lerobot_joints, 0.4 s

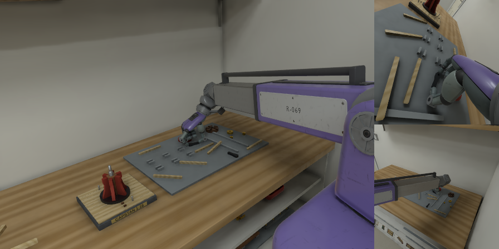R joints 21 80 285 37 -86 -102, 765 -155 8, -1 0 -100, 24 97 0, 21, tips 16 19 107, 16 77 106, 6 34 81, -8 30 74, -17 31 66. Torso joints 698. Base. Camera -28 439 498, 75 -54 -37, -61 -79 -7
{"j1.pos": 20.7, "j2.pos": 79.6, "j3.pos": 284.6, "j4.pos": 36.6, "j5.pos": -85.9, "j6.pos": -101.6, "grip.pos": 22, "thumb_x.pos": 15.9, "thumb_y.pos": 19.4, "thumb_z.pos": 106.5, "index_x.pos": 16.5, "index_y.pos": 76.7, "index_z.pos": 106.0, "middle_x.pos": 6.4, "middle_y.pos": 33.9, "middle_z.pos": 81.4, "ring_x.pos": -8.3, "ring_y.pos": 30.3, "ring_z.pos": 73.7, "little_x.pos": -17.2, "little_y.pos": 30.8, "little_z.pos": 65.6, "t1.pos": 698.2, "forward.pos": 0.0, "left.pos": 0.0, "turn_left.pos": 0.0}

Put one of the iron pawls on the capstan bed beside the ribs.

{"j1.pos": 20.6, "j2.pos": 81.2, "j3.pos": 280.5, "j4.pos": 36.4, "j5.pos": -87.2, "j6.pos": -100.7, "grip.pos": 4, "thumb_x.pos": 16.9, "thumb_y.pos": 24.4, "thumb_z.pos": 104.5, "index_x.pos": 17.5, "index_y.pos": 72.7, "index_z.pos": 104.0, "middle_x.pos": 6.5, "middle_y.pos": 32.4, "middle_z.pos": 74.8, "ring_x.pos": -8.2, "ring_y.pos": 28.7, "ring_z.pos": 67.6, "little_x.pos": -16.6, "little_y.pos": 30.8, "little_z.pos": 59.7, "t1.pos": 698.3, "forward.pos": 0.1, "left.pos": 0.0, "turn_left.pos": 0.0}
